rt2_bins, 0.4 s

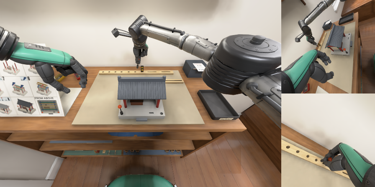R 731 17 104, -2 2 -100, 99 -10 -2, 0, tips 15 42 124, 24 50 125, 6 48 124, -10 41 61, -21 40 55. L 416 212 189, 1 0 -100, -65 76 -1, 30, tips 15 -25 124, 24 -69 125, 6 -69 125, -10 -40 66, -21 -39 60. Base. Head 0 33. Camera 195 1 390, 68 0 -73, 0 -100 0

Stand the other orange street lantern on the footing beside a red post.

0 98 84 144 134 141 69 255 128 128 128 128 128 128 128 128 128 128 128 128 128 128 128 128 128 128 128 128 128 176 128 128 128 128 128 128 128 128 128 128 128 128 128 128 128 128 128 128 128 128
